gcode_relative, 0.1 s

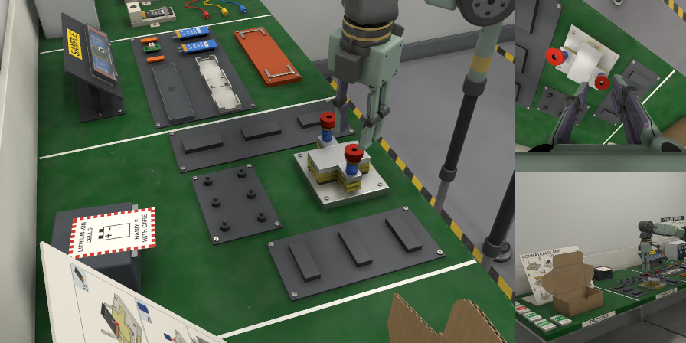R 558 332 132, 0 0 -100, -67 75 0, 39. Base. Camera 758 946 589, -6 -76 -65, -99 11 -3

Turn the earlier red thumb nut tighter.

G91 G1 X-0.4 Y0.5 Z-9.5 A0.0 B0.1 C2.2 S38.8
